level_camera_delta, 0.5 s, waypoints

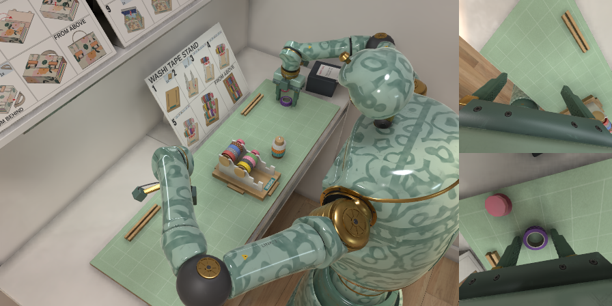R 226 1022 1240, 0 100 0, 84 -1 -54, 60. L -119 871 586, 0 100 -1, -4 1 100, 110. Base. Camera 1048, 0 73 68, 100 0 0

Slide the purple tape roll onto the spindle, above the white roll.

R500501500500500500460 L500500500 B500500500
